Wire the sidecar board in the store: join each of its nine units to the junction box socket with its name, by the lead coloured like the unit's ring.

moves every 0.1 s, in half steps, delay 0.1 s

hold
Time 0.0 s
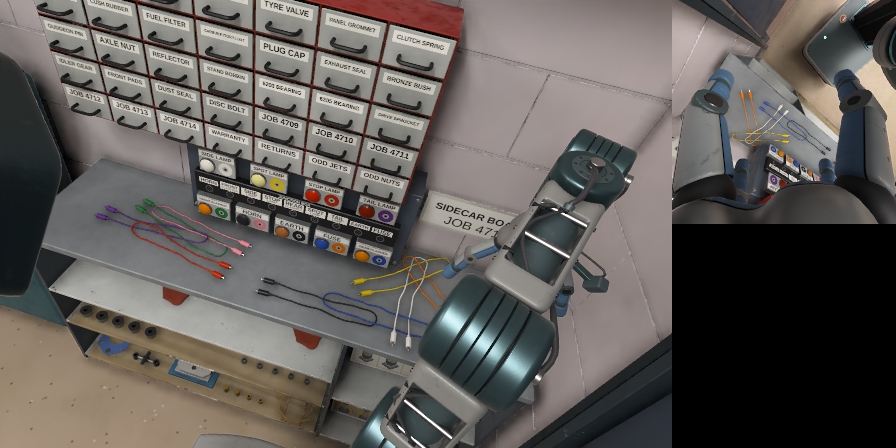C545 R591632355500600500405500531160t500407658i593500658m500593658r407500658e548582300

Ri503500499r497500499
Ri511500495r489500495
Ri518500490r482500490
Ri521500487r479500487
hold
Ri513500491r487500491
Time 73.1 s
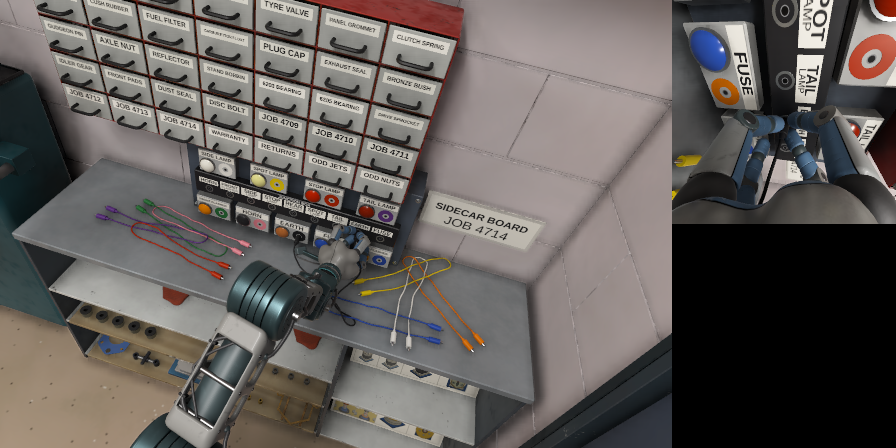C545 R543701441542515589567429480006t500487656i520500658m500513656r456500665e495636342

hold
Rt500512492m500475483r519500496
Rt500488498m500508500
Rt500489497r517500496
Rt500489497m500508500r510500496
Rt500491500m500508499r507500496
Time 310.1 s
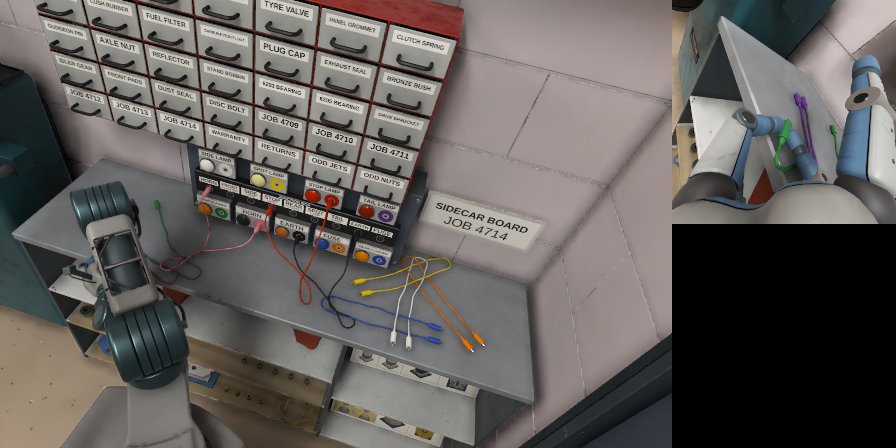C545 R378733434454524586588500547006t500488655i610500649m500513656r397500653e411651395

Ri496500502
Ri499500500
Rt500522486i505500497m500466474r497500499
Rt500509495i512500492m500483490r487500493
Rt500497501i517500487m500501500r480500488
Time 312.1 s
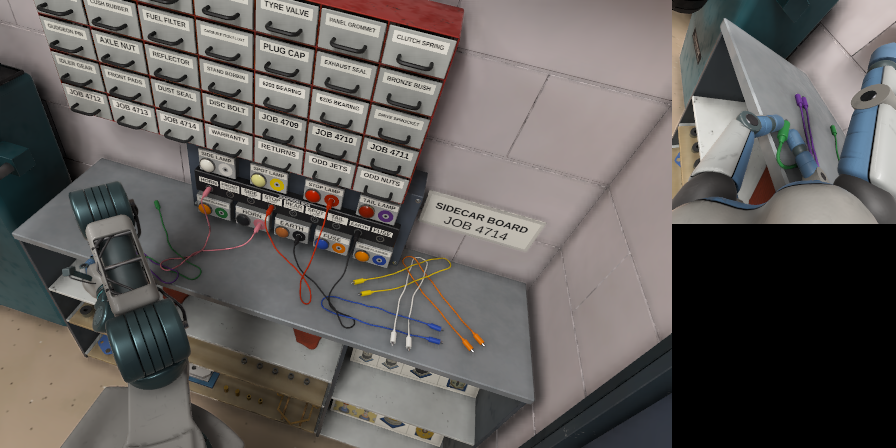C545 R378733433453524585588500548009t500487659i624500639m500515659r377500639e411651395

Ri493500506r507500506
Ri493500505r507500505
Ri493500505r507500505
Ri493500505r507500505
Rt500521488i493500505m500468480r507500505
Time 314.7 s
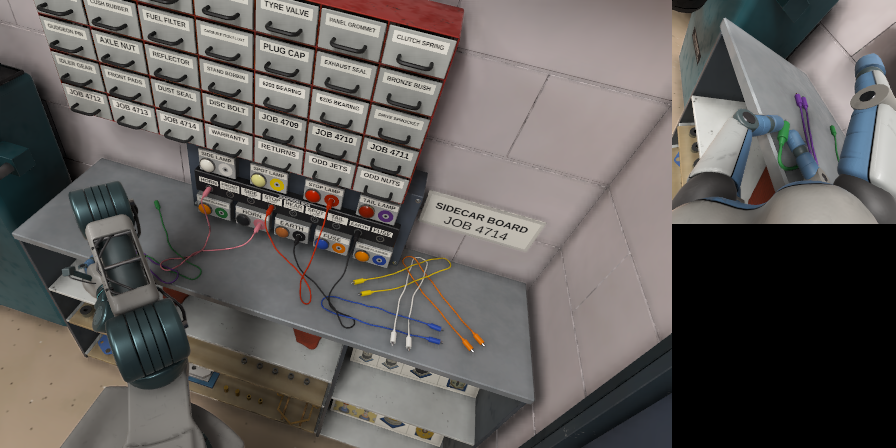C545 R378733433453524585588500548012t500485657i615500645m500516657r385500645e411651395

Ri507500495
hold
Rt500504498i499500500m500494497r502500501
Rt500507497i495500504m500490496r505500505
R500500498t500507497i493500506r507500506
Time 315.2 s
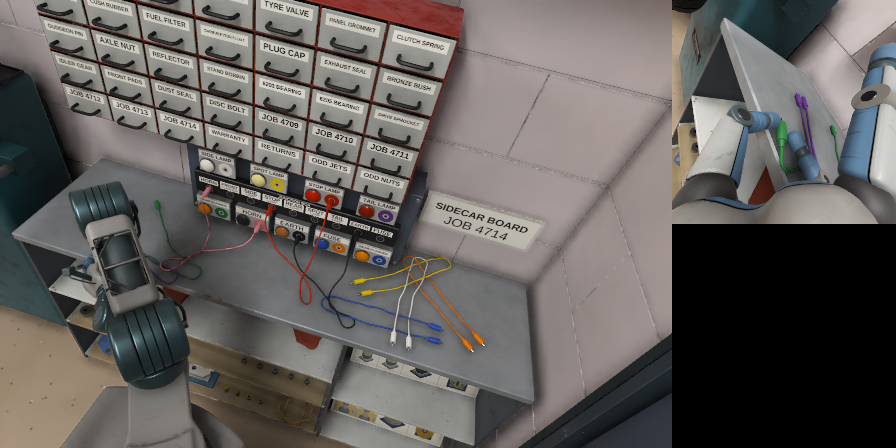C545 R378733433453524585588500548016t500482657i623500639m500516656r377500639e411651395

R501498496498500500500i493500505r507500505
R501502498t500503499i493500505m500496498r507500505
R502506500i493500505r507500505
Rt500502499i493500505m500497499r507500505
Rt500503499i493500505m500496499r507500505
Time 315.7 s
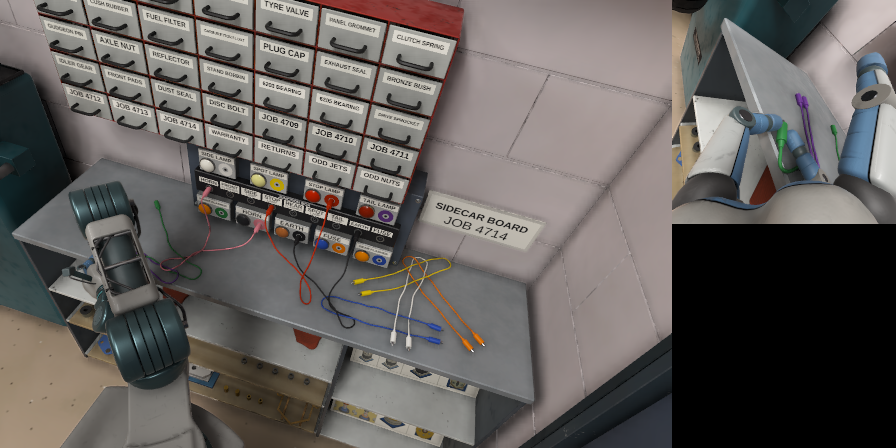C545 R378733432453524585588500548010t500484656i614500646m500513655r386500646e411651395

Ri493500504m500495498r507500505
Rt500504498i493500504m500494497r507500504
Rt500505498i493500504r507500504
R500500500t500503499i501500500m500497499r500500499
R500496500t500499501i511500493m500502501r487500492
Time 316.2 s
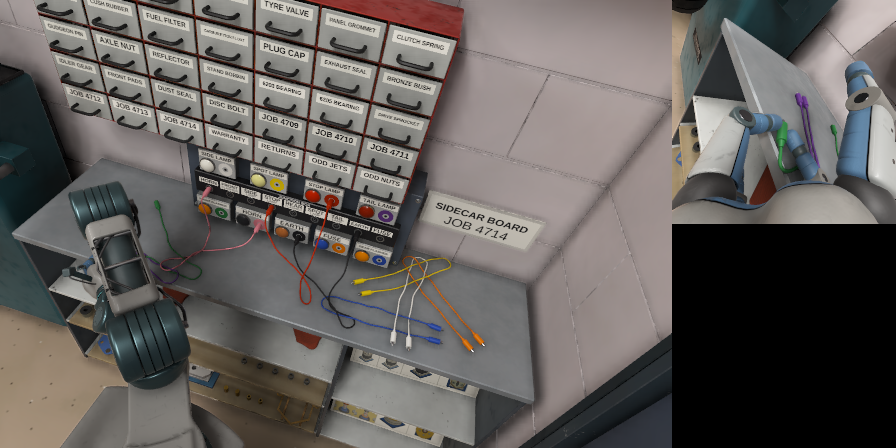C545 R378733432453524585588500548010t500484656i603500653m500513655r397500653e411651395

R500494500t500497501i514500491m500506502r486500491
R500492500t500496501i514500490m500507502r486500490
R500494500i512500491r490500492
R500496500i509500493
Rm500501500r495500495
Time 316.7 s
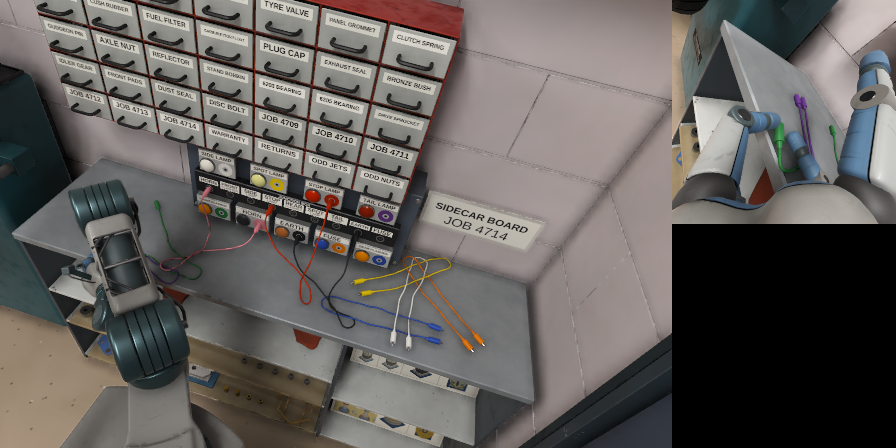C545 R378732432453524585588500548020t500480657i618500643m500519657r381500643e411649394

hold
Rt500501500
hold
hold
hold
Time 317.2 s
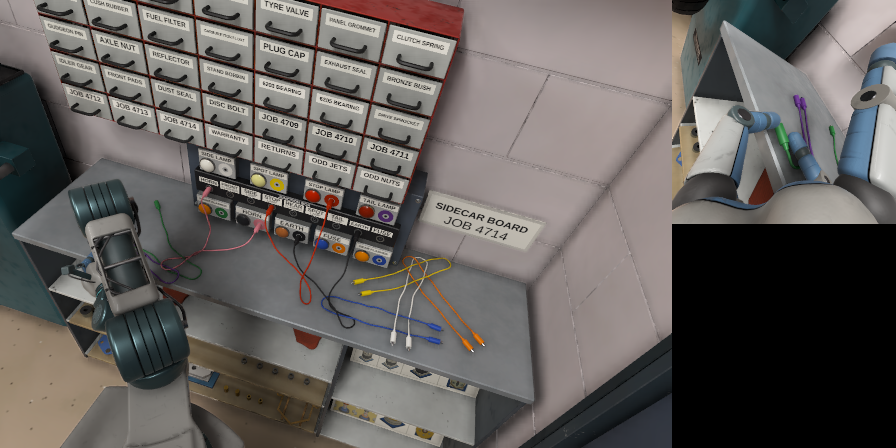C545 R378732432453524585588500548021t500480657i624500638m500520657r376500639e411649394

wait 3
R500496500493500496500
R500492500485498491500
R500492500485498491500
R500492500488498493500
R498492500488498493500
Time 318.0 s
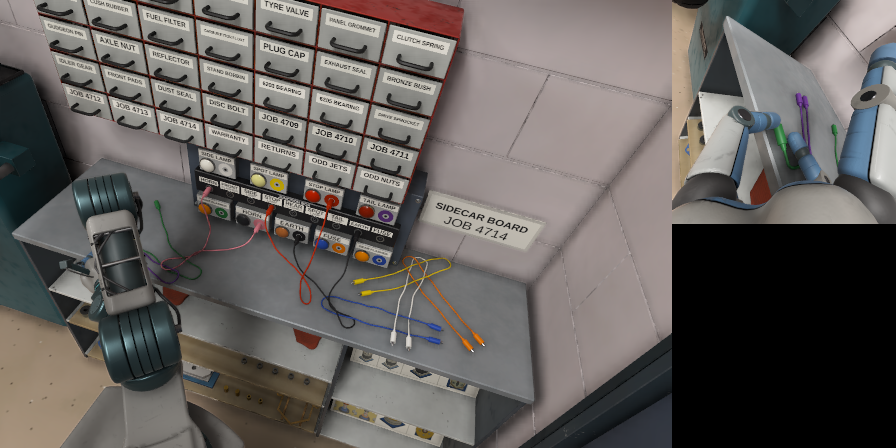C545 R378731432455534582587499549021t500480657i624500638m500520657r376500638e416642393

R498492500488498493500
R492490502488496495500
R494490501488498495500
R501488498479496489500
R507484496467496481500
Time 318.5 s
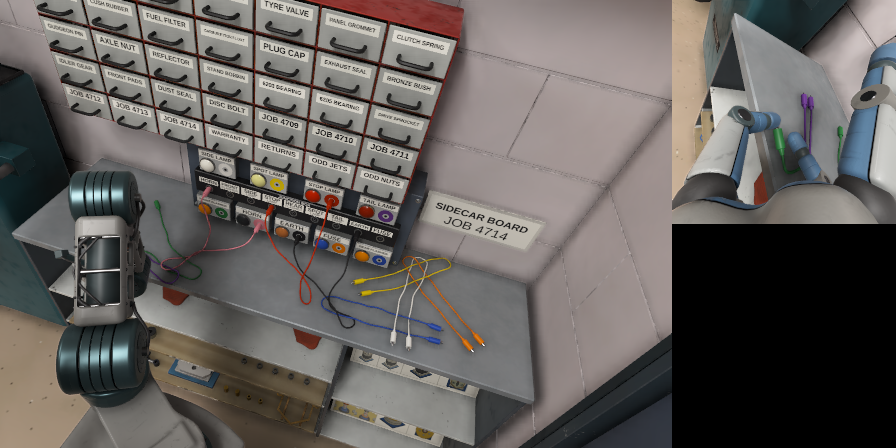C545 R376729433454544577586500551021t500480657i624500638m500520657r376500638e419633384

R515478502460496473500
R514474505457492469500
R513474503457486469500
R511476501459480469500
R506478501461476468500
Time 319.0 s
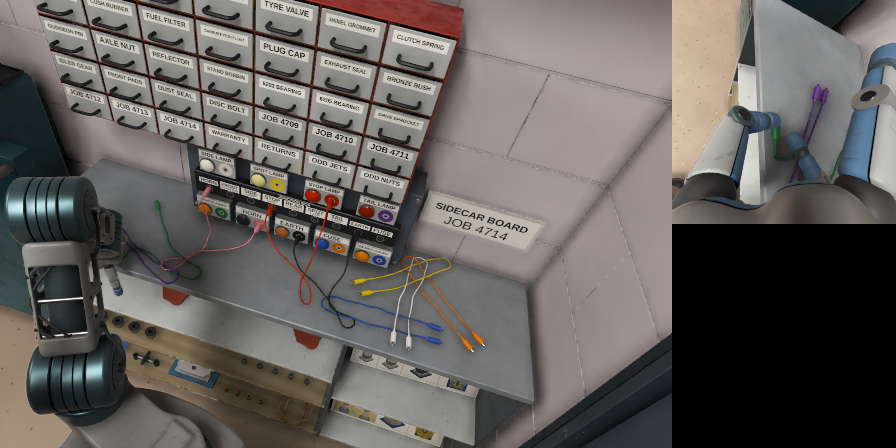C545 R379724432463576554581499558021t500480657i624500638m500520657r376500638e416616358

R504480501464474470500
R507482502468470469500
R507486502474464469500
R505488503478458470500
R503490503481458472500
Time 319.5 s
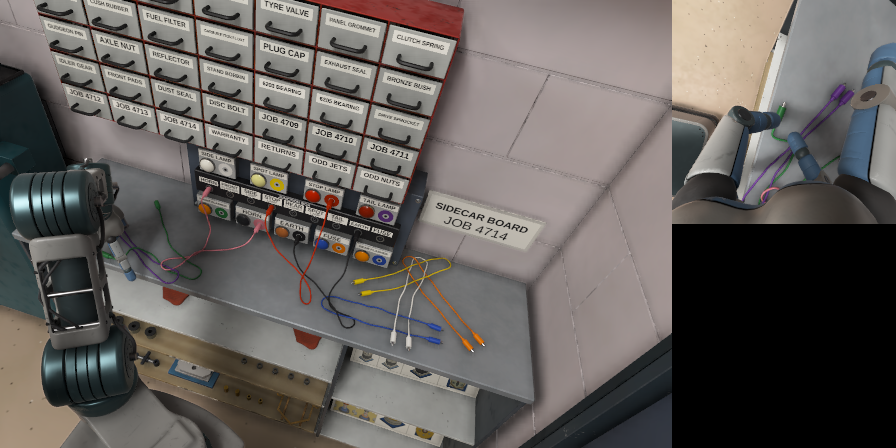C545 R381719432479596520563497577021t500480657i624500638m500520657r376500638e416616362

R503492503481462474500
R502492501484468477500
R502494501489476482500
R502496501493484489500
R502498500495492495500
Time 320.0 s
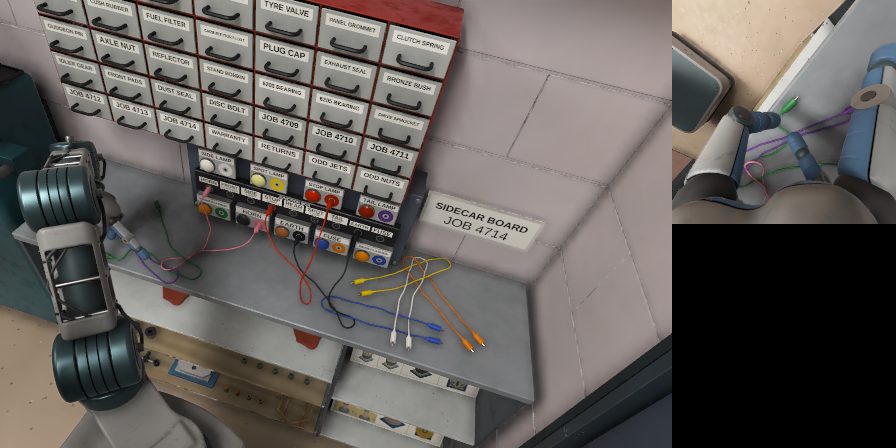C545 R382716432498600502535499594021t500480657i624500638m500520657r376500638e411622371

hold
hold
hold
R497514503t500502499m500497499
R491528504t500505498i498500502m500493497r502500502
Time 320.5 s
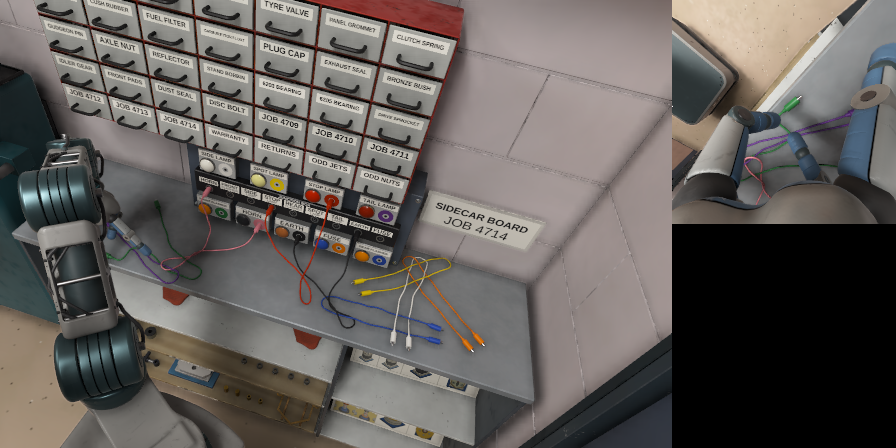C545 R383716432500600500531501595021t500480657i624500638m500520657r376500638e411623372

R487538505501502498500t500502499i500500499m500498499r500500499
R486540503t500499501m500501501
R490534502
R496528501
R499524502500502502500
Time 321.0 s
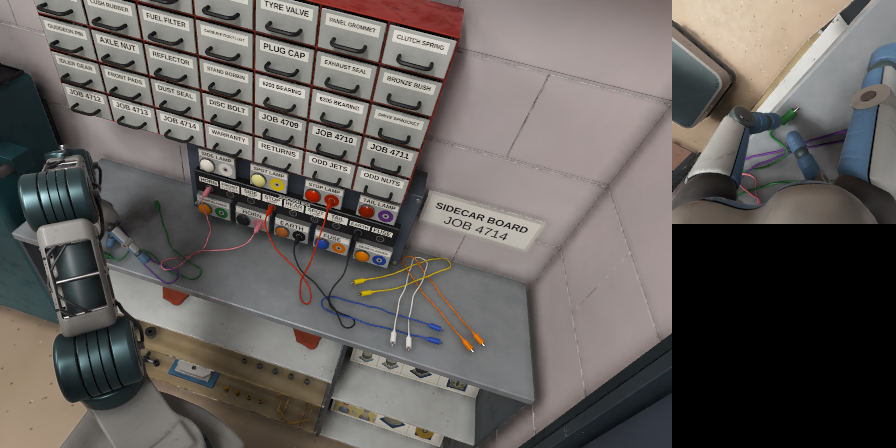C545 R380727433501600500532500595018t500482657i624500638m500519657r376500638e407628376

R501520504
R505512511
R506506517
R506508515
R504512509
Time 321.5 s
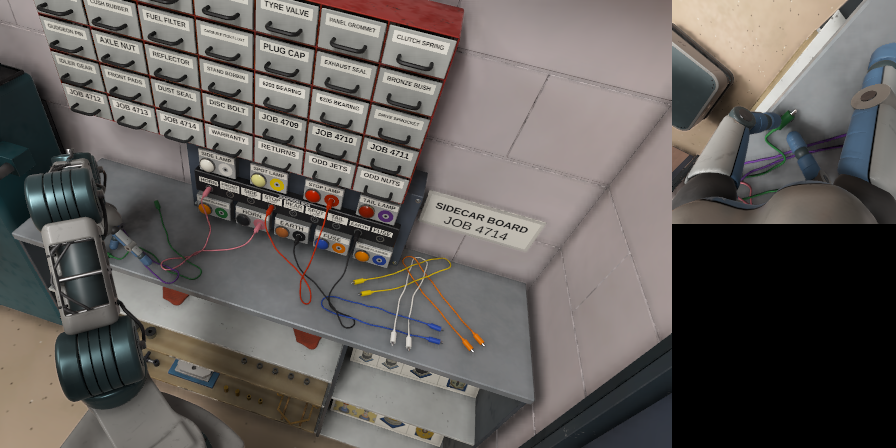C545 R380730436500600500533500594018t500481658i624500638m500519657r376500638e407630378

R503514505
R501512504
hold
hold
Rt500504500m500496500
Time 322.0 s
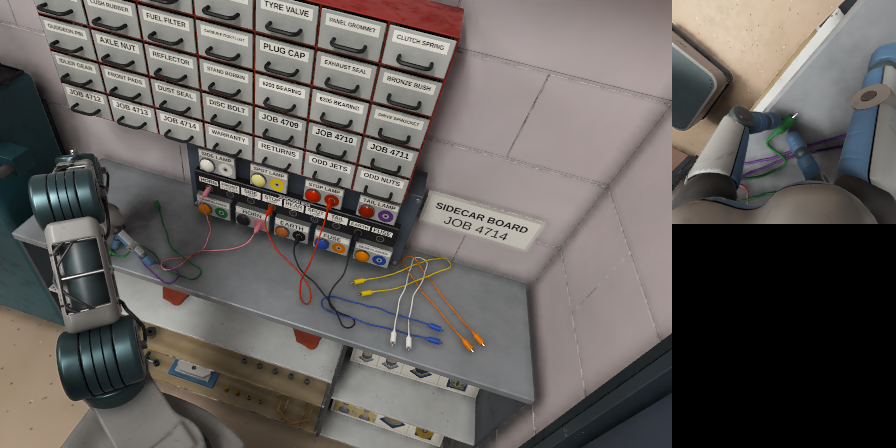C545 R381731437500600500533500594018t500481657i624500638m500518657r376500638e408631380

hold
Rt500504500
R502510500t500504501m500496501
Rt500499500m500499500
Rt500504498i499500501m500493496r501500501
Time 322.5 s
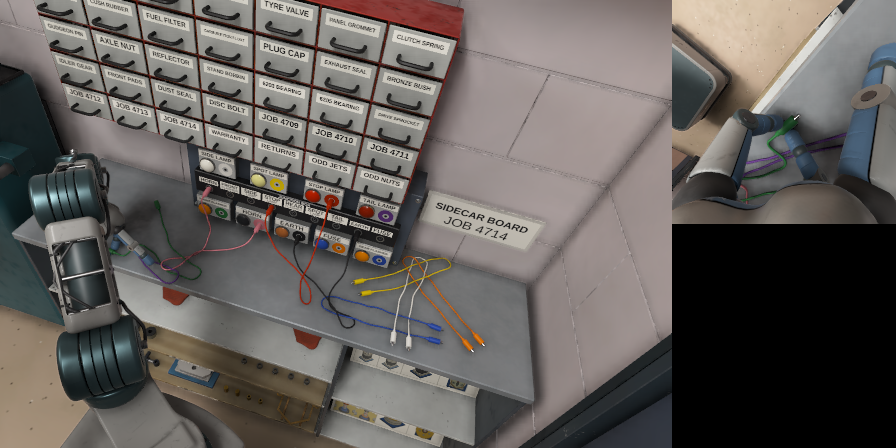C545 R381731437500600500533500594010t500486658i624500638m500515658r376500638e408631380

Rt500508495i495500504m500486492r505500504
Rt500511494i493500506m500484490r507500506
Ri493500506m500485491r507500506
Ri493500505r507500505
Ri493500505r507500505
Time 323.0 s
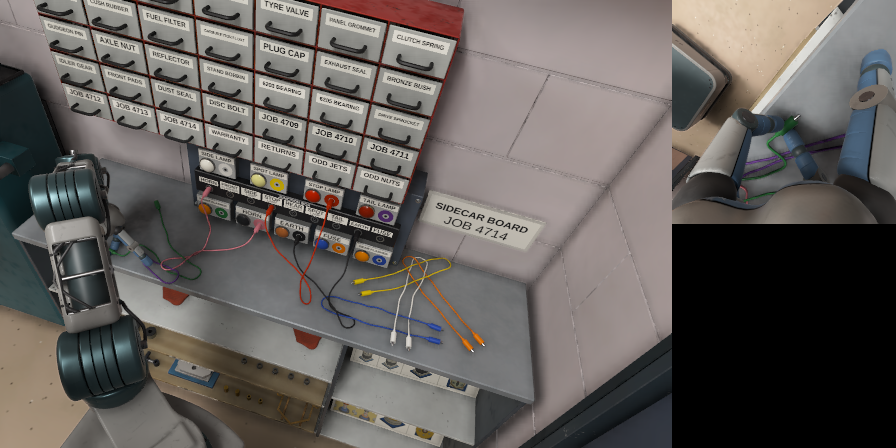C545 R381732437500600500533500594007t500487656i616500645m500513656r383500645e408631380

Ri493500505m500485492r507500505
Ri493500505r507500505
R502506500i493500505r507500505
R502494500i493500504r507500504
R500480498500502498500
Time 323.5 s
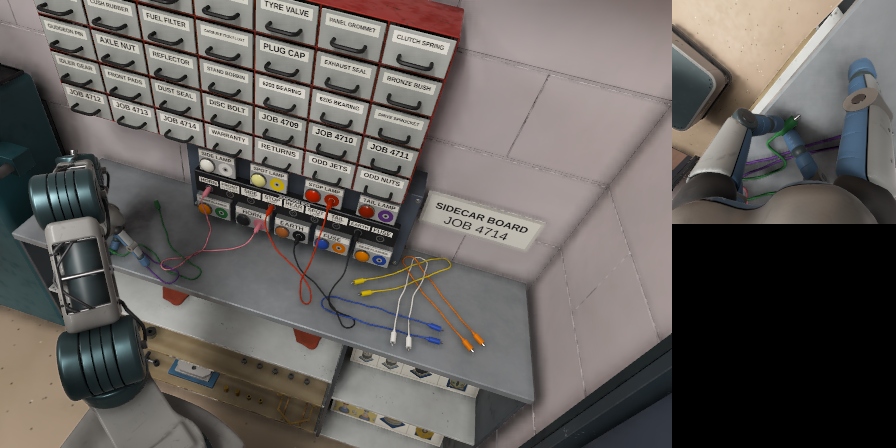C545 R381732437500600500533500594007t500487656i607500651m500513656r393500651e408631380

R492470500500514500500
R482470500500526500500i496500502r504500502
R472474505500544500500i495500502r505500503
R462476505500556500500
R455488509500560500500i496500502r504500502
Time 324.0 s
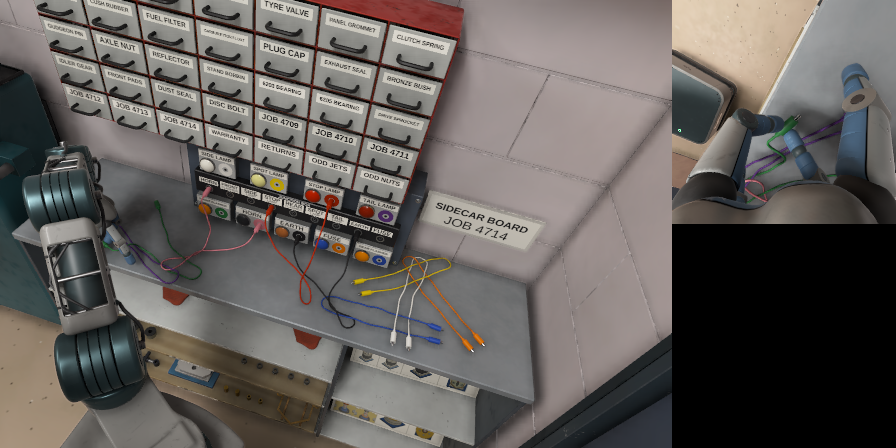C545 R376724437500600500556500583007t500487656i600500654m500513656r399500655e406631378

R454502513502558500500r501500500
R460512512502550500500
R467514508500538502500r501500500
R478520501500522502500
R489526497500510500500e487516497
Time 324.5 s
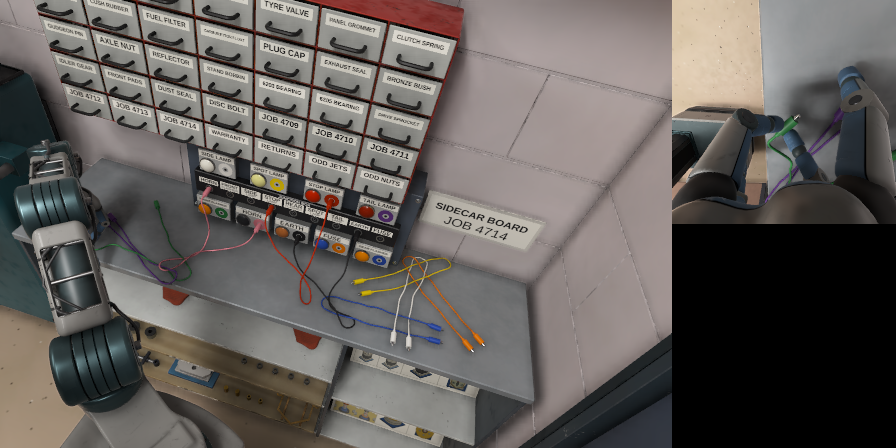C545 R366727440501600500587499550007t500487656i598500656m500513656r402500656e399639380

R494526493
R496522493
R499512496
R501504498
hold
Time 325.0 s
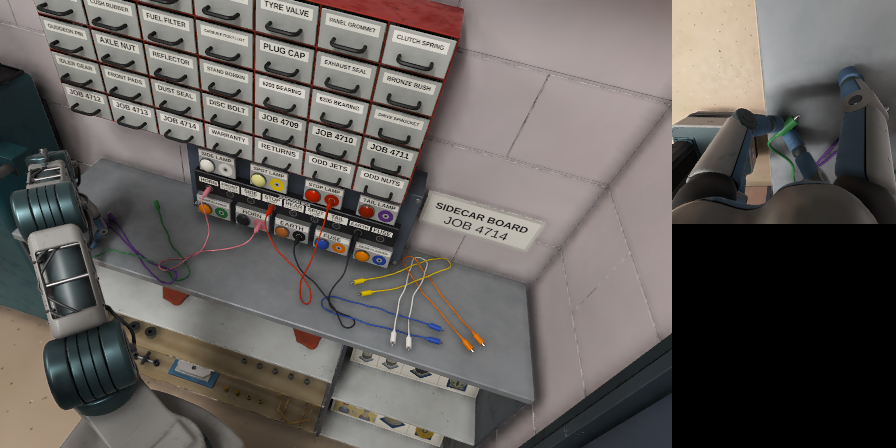C545 R365731439501600500587499549007t500487656i597500656m500513656r403500656e398640380

hold
R500500500517500510500t500507496m500486492
R501500496533500519500t500505498m500489495
R504498491540500521500t500504499m500492496
R504500493540500521500t500503499m500494497
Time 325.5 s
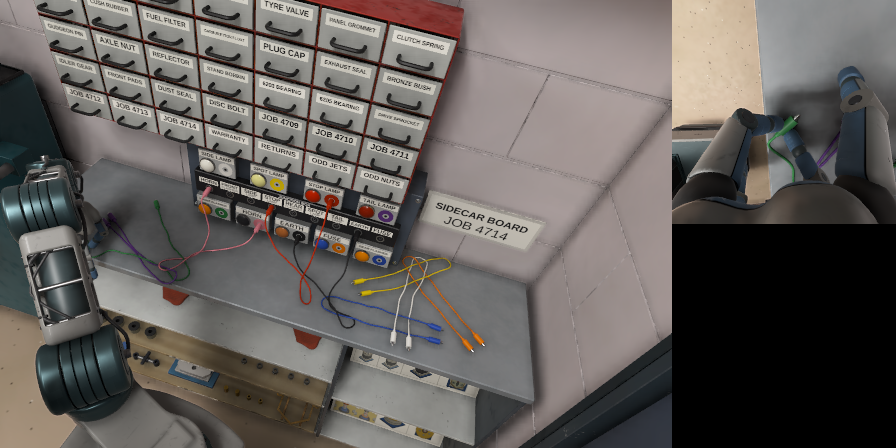C545 R365731438490598519587499549008t500486656i597500656m500513656r403500656e400630371

R505502495538500521500t500503499i501500499m500495497r499500499
R504504493538500521500t500502499i503500498m500495498r497500498
R503504495538500521500i505500497m500496498r495500497
R503504495540500521500i506500497r493500497
R503506495540500521500t500501499i506500497r493500497
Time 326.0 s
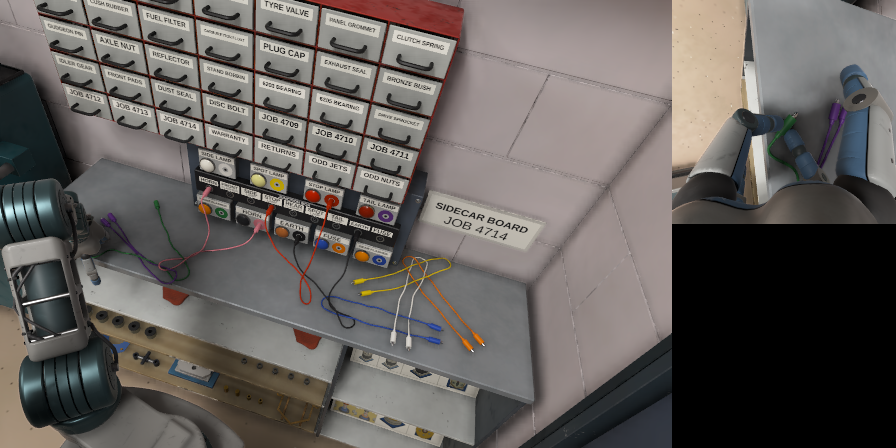C545 R365731438471581552587500549009t500486657i601500654m500514656r399500653e403623362

R503508495538500521500i506500497r494500497
R503510497538500521500i505500497m500497499r496500498
R501512498540500521500i504500498r496500498
R499514496540498521500t500502500i503500498m500498499r497500498
R497516497538498520500i503500498
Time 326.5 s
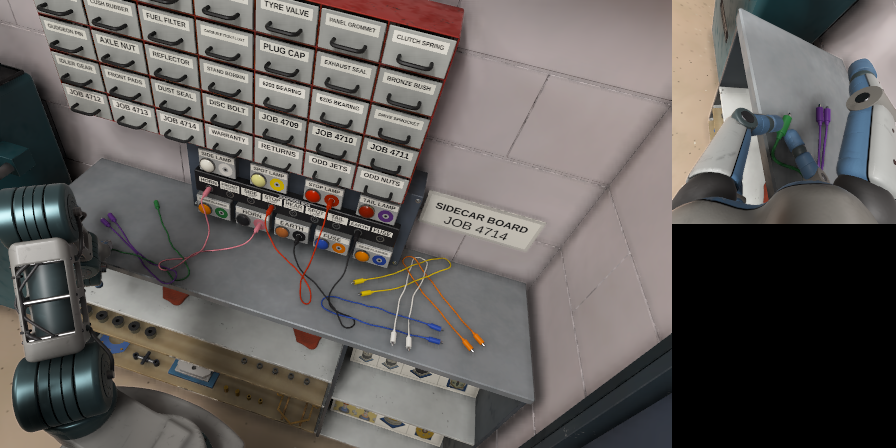C545 R365732437458550576587499549009t500486656i608500650m500514657r391500650e404631369

R500514500531500517500t500501500r498500499
R500512502524500513500m500496498e512574592
R503514503519500512500r499500499e502568584
R502514501517500510500t500502499i501500500r498500499e490558560
R500512500510498506500
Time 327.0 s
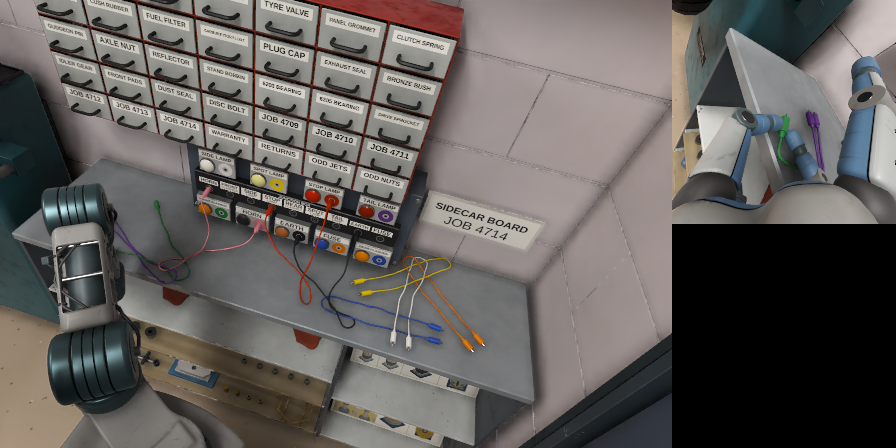C545 R366733437454525585588499548010t500485657i611500648m500514656r389500649e404648389

Rm500497499r500500499
Rr497500498
Ri501500499
Rt500505498i502500498m500493497r500500499
Rt500515492m500479487r499500499
Rt500525484i497500502m500465474r501500501
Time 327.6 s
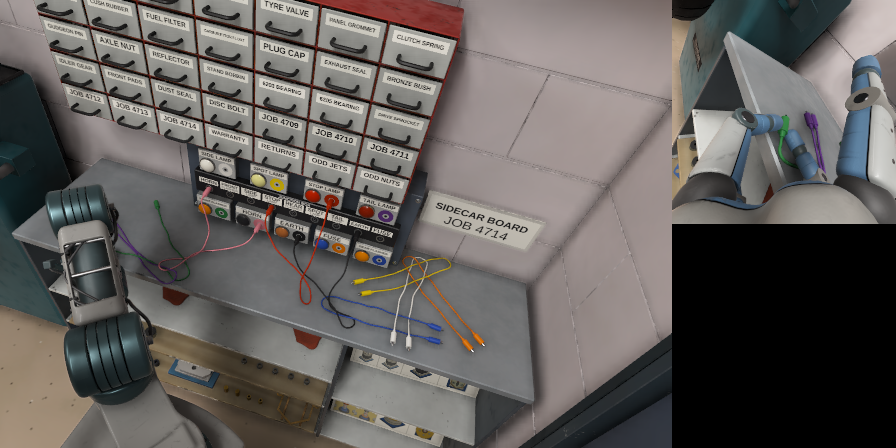C545 R366733437453523585588500548010t500485657i612500647m500514657r386500647e403649390

Rt500530478i493500505m500459464r507500505
Rt500529479r507500505
Ri493500504r505500503
Rr504500502
Rt500527483i495500502
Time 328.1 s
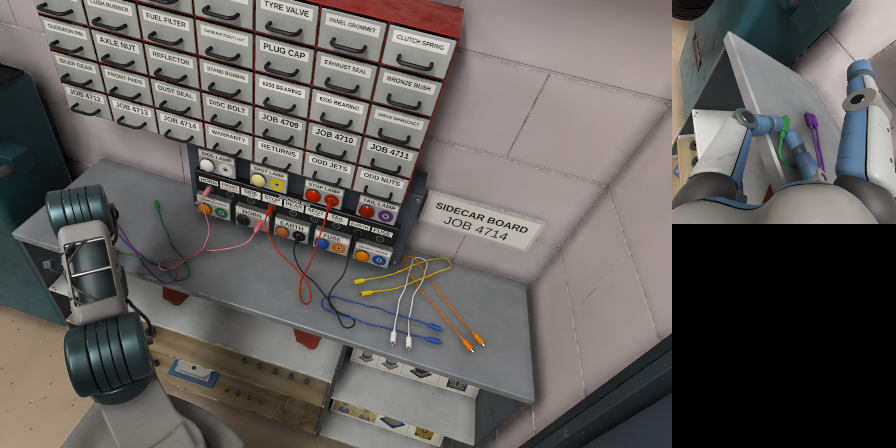C545 R366733437453523585588500548006t500487656i606500652m500512656r392500651e404649390

hold
Ri484500507r501500501
Rt500527482i480500508m500460465
Ri480500507
Ri480500506
